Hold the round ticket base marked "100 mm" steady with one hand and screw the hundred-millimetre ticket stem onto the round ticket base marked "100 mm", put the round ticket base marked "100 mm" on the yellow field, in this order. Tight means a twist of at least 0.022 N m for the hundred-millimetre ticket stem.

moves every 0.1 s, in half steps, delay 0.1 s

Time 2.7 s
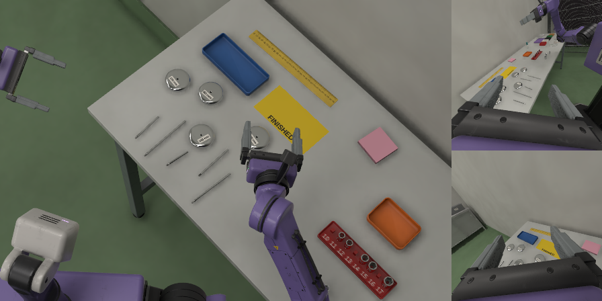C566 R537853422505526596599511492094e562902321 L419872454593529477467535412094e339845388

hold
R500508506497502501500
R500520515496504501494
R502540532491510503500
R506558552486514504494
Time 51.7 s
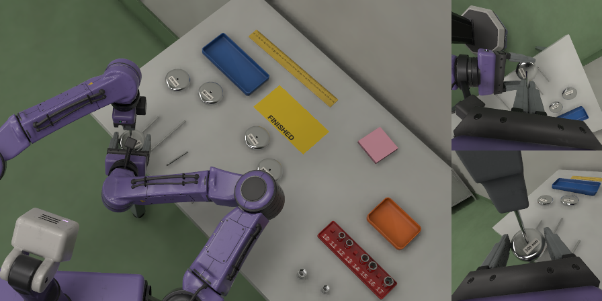C566 R457928450506550586600500493070e532870390 L457906448500600500514500599005e388858400

L500500500500658500500e497540516
L500500500500658500500
L501500498500660500500
L500500500500660500500e503540511
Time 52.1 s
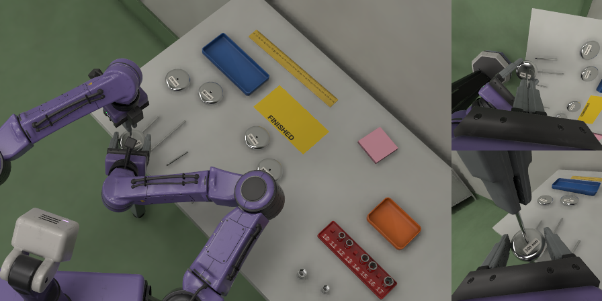C566 R457928450506550586600500493070e532870390 L457906448500600500583500556005e387864403

L500500500500660500500
L500500500500658500500e506544508
L500500500498658499500
L501500498498658499500e509544505
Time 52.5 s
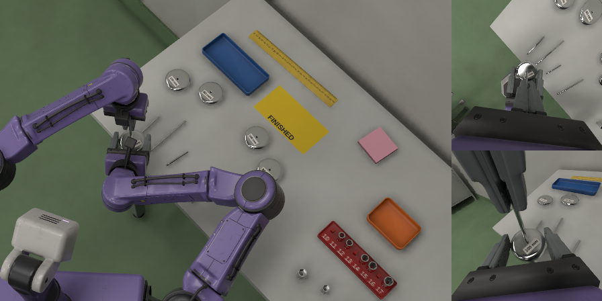C566 R457928450506550586600500493070e532870390 L457906448500600500597500476005e388870404

L499500497498658499500
L498500499500658500500
L498500499500660500500
L500500500500660500500
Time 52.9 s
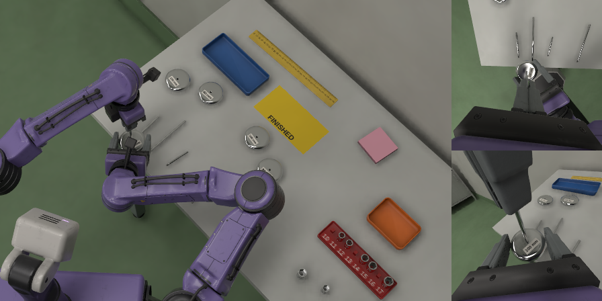C566 R457928450506550586600500494070e532870390 L457906448500600500547500412005e389876405

L500500500500652500500
L501500498500612500500
L500500500500566500500
hold
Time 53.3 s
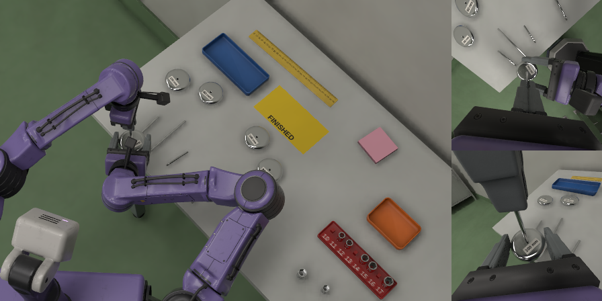C566 R457928450506550586600500493070e532870390 L457906448500600500476500403005e391880405

hold
hold
hold
L501498498500454500514
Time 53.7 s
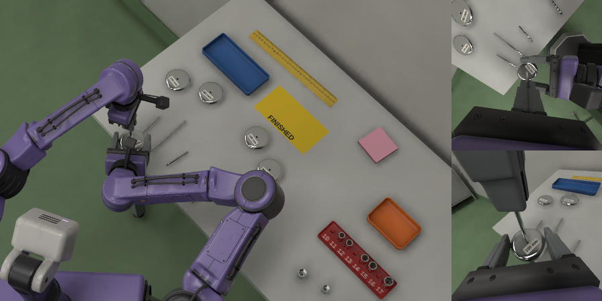C566 R457928450506550586600500494070e532870390 L457906448500600500468500405005e391881405

L501498498500408500511e489476501
L498498499500368500500
L498500499500350500500e485466500
L498500499500344500500
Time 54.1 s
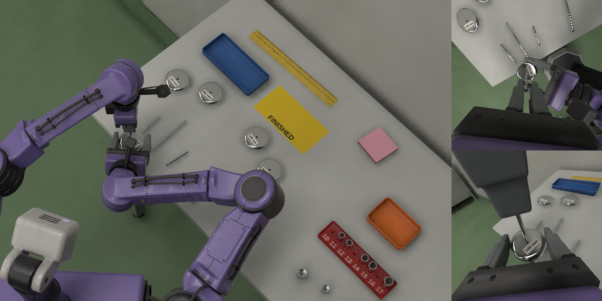C566 R457928450506550586600500494070e532870390 L457906448500600500513500401016e390878405

L500500500500342500500e489464494
L500498500500342500500
L500498500501340498500e490466497
L498498499500340500500
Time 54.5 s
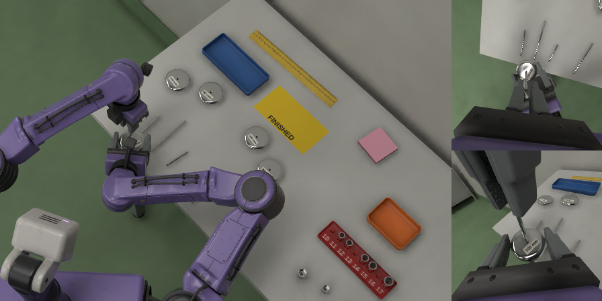C566 R457928450506550586600500494070e532870390 L457906448500600500582500442016e389872404

L498498499500340500500
L498498499500342500500e497462491
L500498500500342500500
L500498500500342500500
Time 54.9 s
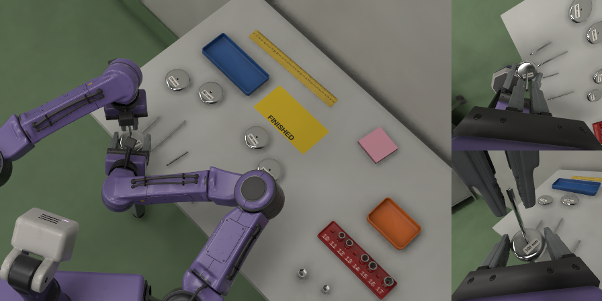C566 R457928450506550586600500494070e532870390 L457906448500600500597500522016e387866403

L500500500500340500500e502464486
L500500500500340500500
L500500500500340500500
L500498500500342500500e507468483
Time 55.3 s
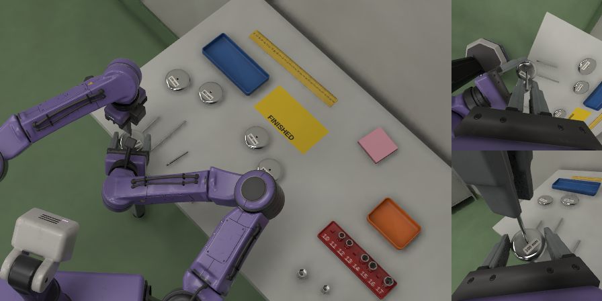C566 R457928450506550586600500494070e532870390 L457906448500600500549500587016e388861401

L498498499500342500500
L498498499500342500500
L498500499500340500500e511470480
L500498500500340500500
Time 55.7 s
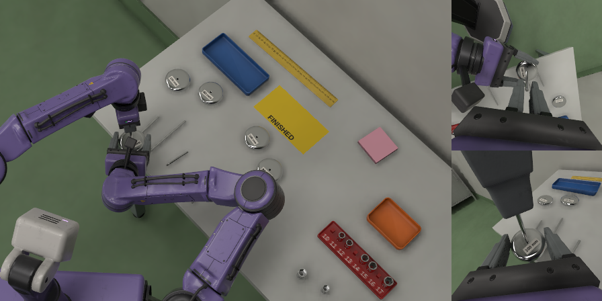C566 R457928450506550586600500494070e532870390 L457906448500600500468500595016e389855398

L501498498500340500500
L500498500500342500500e516474478
L500498500500342500500
L498500499500342500500
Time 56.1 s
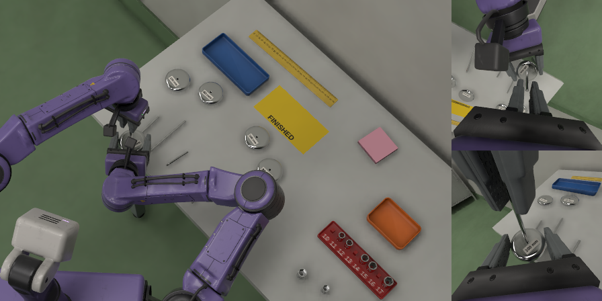C566 R457928450506550586600500494070e532870390 L457906448500600500408500539016e392851395

L498498499500340500500
L500498500500340500500e520480477
L500498500500356500484
L500500500500434500500
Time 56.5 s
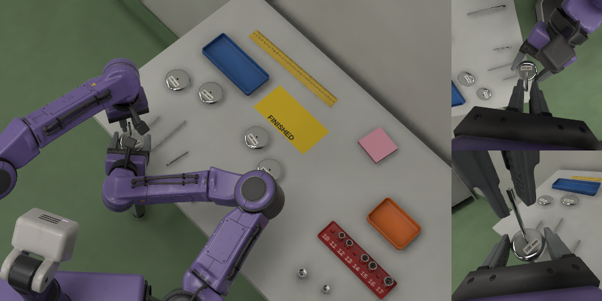C566 R457928450506550586600500494070e532870390 L457906448500600500409500458011e395847391

L500500500500526500500
L500500500500600500500
L500500500500638500500e476520522
L498498499501652498500
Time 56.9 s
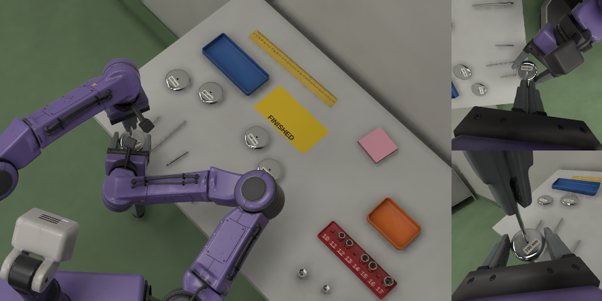C566 R457928450506550586600500493070e532870390 L457906448500600500407499464005e396847391

L498498499501656498500
L498498499500658500500
L500500500500658500500e481530525
L500500500500658500500
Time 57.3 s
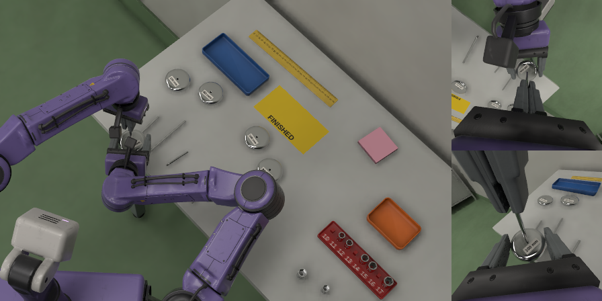C566 R457927450506550586600500493070e532870390 L457906448500600500410500544005e392850394

L500500500500658500500
L500500500500660500500e486534523
L500500500500660500500
L501500498500660500500
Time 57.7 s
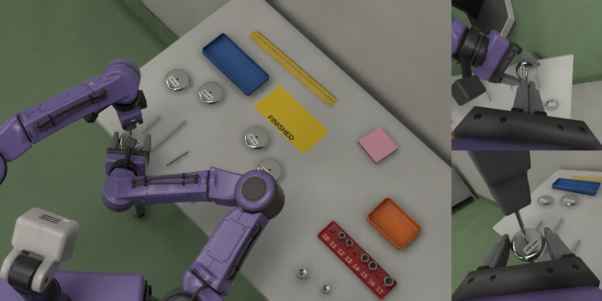C566 R457928450506550586600500493070e532870390 L457906448500600500473500596005e389854398

L501498498500658500500e491538520
L500498500500658500500
L500500500500658500500
L500500500498658499500e498538514
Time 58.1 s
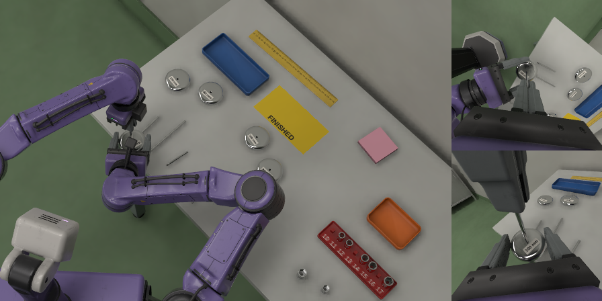C566 R457927450506550586600500493070e532870390 L457906448500600500553500585005e388860401

L500500500500658500500
L501500498500660500500e500540513
L501500498500660500500
L501500498500660500500e503544511
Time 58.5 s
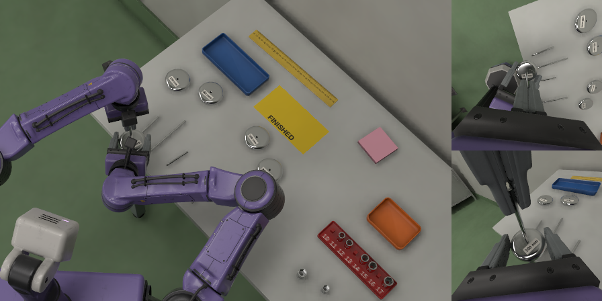C566 R457928450506550586600500493070e532870390 L457906448500600500598500517005e387865403

L500498500498658499500
L500500500498658499500
L500500500498658499500e509540505
L498500499500658500500
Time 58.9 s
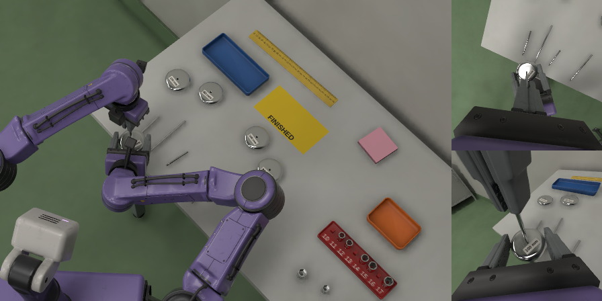C566 R457927450506550586600500493070e532870390 L457906448500600500579500438005e388871404

L498500499500658500500e511542504
L498500499500658500500
L500500500500652500500e517540499
L500500500500614500500
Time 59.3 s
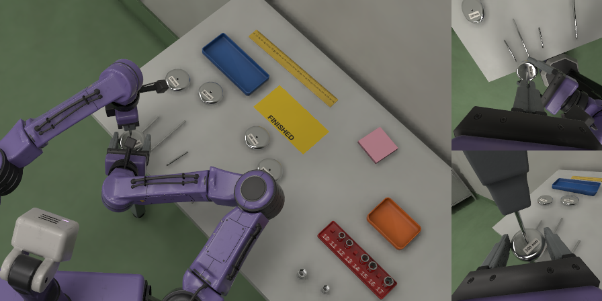C566 R457928450506550586600500494070e532870390 L457906448500600500507500400005e389877405

hold
hold
L500498500500510500500
hold
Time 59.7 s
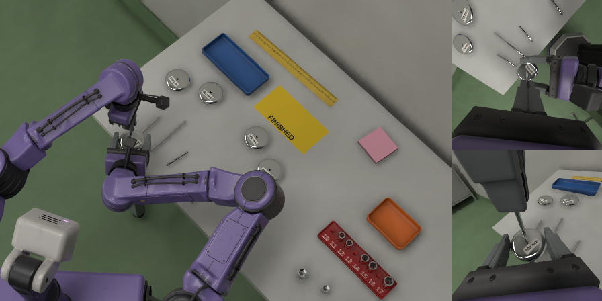C566 R457928450506550586600500494070e532870390 L457906448500600500469500405005e391881405

hold
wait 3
L499498497
hold
hold
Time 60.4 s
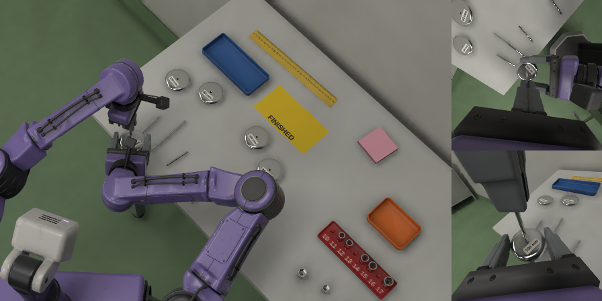C566 R457928450506550586600500494070e532870390 L457906448500600500468500405005e391881405

hold
L500498500500454500514
L500498500500408500511e492480499
L500498500500368500500
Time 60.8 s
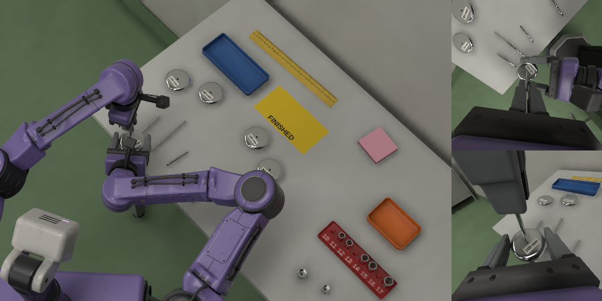C566 R457928450506550586600500494070e532870390 L457906448500600500477500403019e391880405

L498498499500350500500
L498498499500344500500e486462498
L498498499500342500500
L500500500500340500500
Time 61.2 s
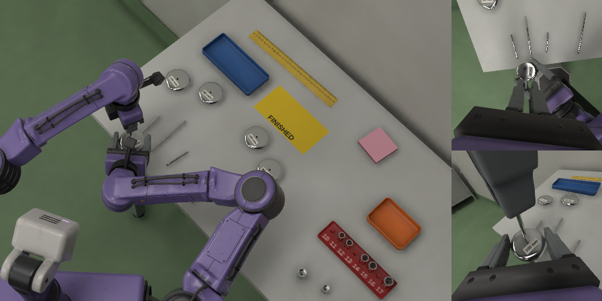C566 R457928450506550586600500494070e532870390 L457906448500600500551500414016e389875405

L500500500501340498500e489464496
L500500500501340498500
L498498499501342498500
L498498499500342500500e497462491
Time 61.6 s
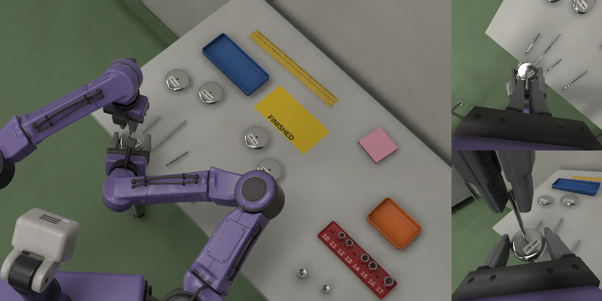C566 R457928450506550586600500494070e532870390 L457906448500600500598500481016e388869404

L498498499500342500500
L500498500500340500500
L500500500500340500500e504464487
L500500500500340500500
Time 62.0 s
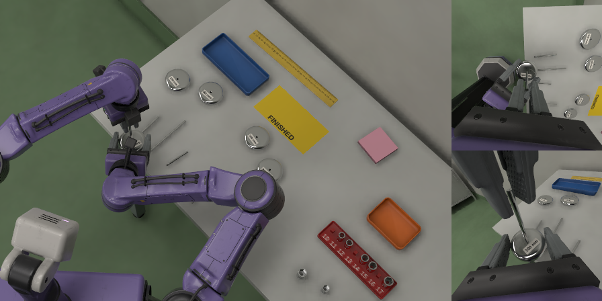C566 R457928450506550586600500494070e532870390 L457906448500600500580500560016e387863402

L498500499500342500500
L498498499500342500500e507468483
L498498499500342500500
L501498498500342500500
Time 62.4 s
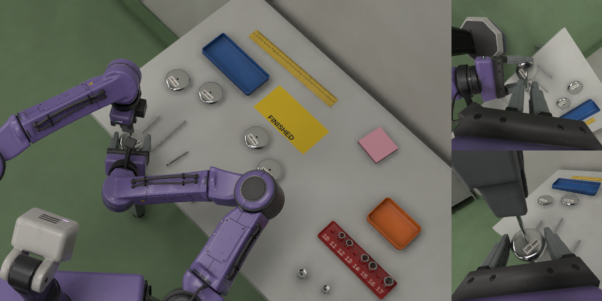C566 R457928450506550586600500494070e532870390 L457906448500600500509500600016e388857400

L500498500500340500500e513470479
L500498500500340500500
L500498500500340500500
L498498499500342500500e516474478
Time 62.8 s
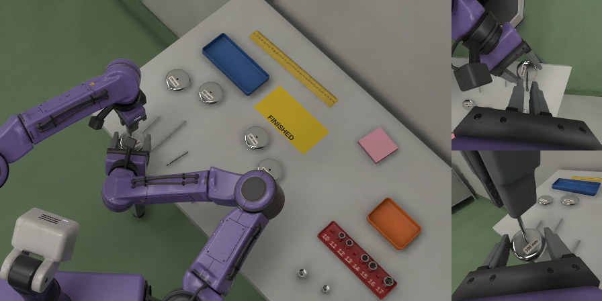C566 R457928450506550586600500494070e532870390 L457906448499600500432500573016e390853397

L500498500501342498500
L500500500501342498500
L500500500500340500500
L501500498500340500500e522480478
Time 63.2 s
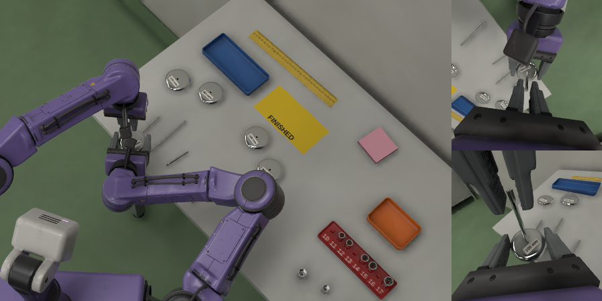C566 R457928450506550586600500494070e532870390 L457906448500600500400500499016e393849393

L500498500500340500500
L498498499500342500500e514486483
L497498501500356500484e510492489
L498500499500434500500
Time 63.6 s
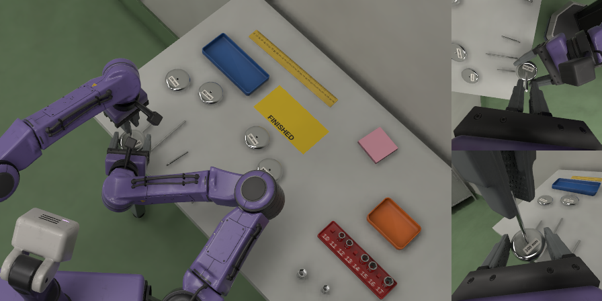C566 R457928450506550586600500494070e532870390 L457906448500600500434500425016e396846390

L500500500500524500500
L500500500500600500500
L500500500500638500500e476520524
L500500500500652500500
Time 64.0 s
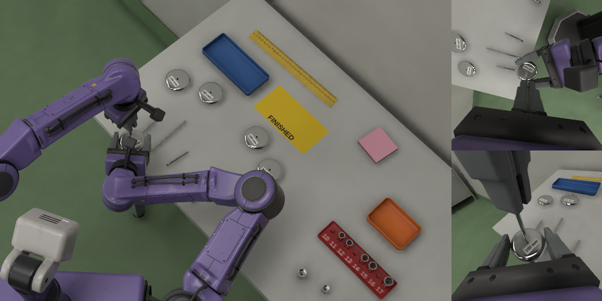C566 R457928450506550586600500494070e532870390 L457906448500600500429500429005e396846390

L498500499500656500500
L498500499500658500500
L498500499500660500500e477528526
L500500500500660500500
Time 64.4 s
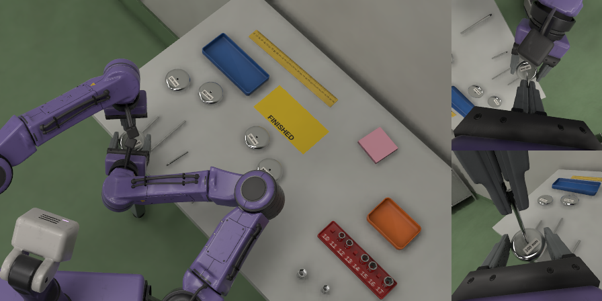C566 R457928450506550586600500494070e532870390 L457906448500600500400500503005e393849394

L500500500498658499500
L500500500498658499500
L500500500498658499500e486534523
L501500498500660500500
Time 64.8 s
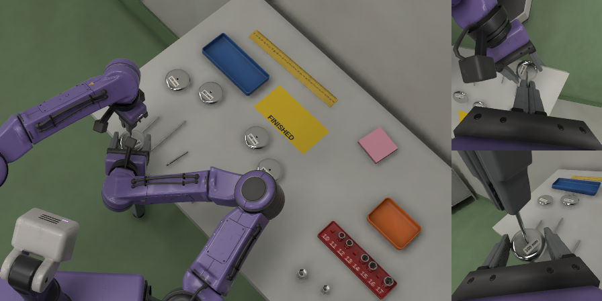C566 R457928450506550586600500494070e532870390 L457906448500600500436500577005e390853397

L501500498500660500500
L500500500500658500500e490538518
L500500500500658500500
L500500500500658500500
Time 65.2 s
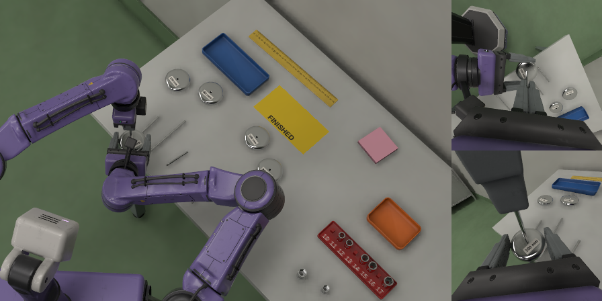C566 R457928450506550586600500493070e532870390 L457906448500600500514500599005e388858400

L500500500500658500500e495540515
L501500498500658500500
L501500498500660500500
L500500500498660499500e501544511
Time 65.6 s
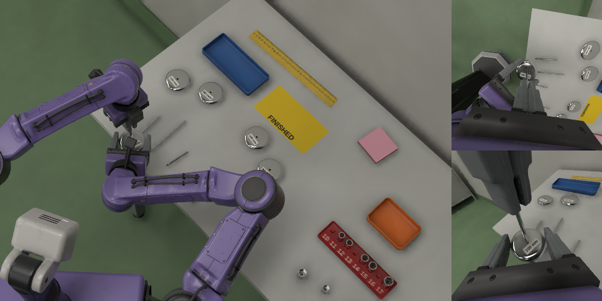C566 R457928450506550586600500493070e532870390 L457906448499600500583500556005e387864403

L500500500498660499500
L500500500498658499500
L500500500500658500500e506542506
L499500497500658500500
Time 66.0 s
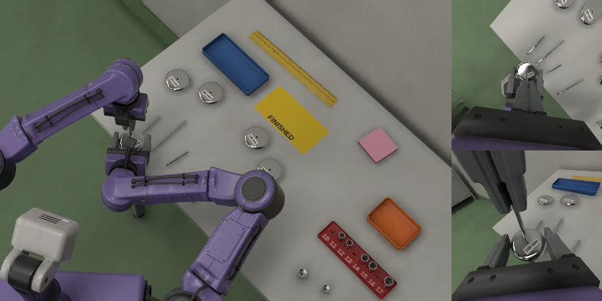C566 R457928450506550586600500493070e532870390 L457906448500600500597500476005e388870404

L499500497500658500500
L498500499498658499500
L500500500498660499500
L500500500498660499500
